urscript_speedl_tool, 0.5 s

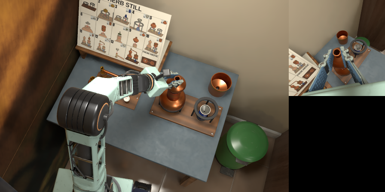R 127 1091 498, 64 67 38, 52 -1 -86, 24. Base. Camera 1416, 0 93 36, 100 0 0

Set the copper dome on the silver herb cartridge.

speedl(in_tool([-0.023, 0.000, 0.021, 0.00, 0.00, 0.00]), a=5)
rq_move(255)
set_base([0.000, 0.000, 0.000])
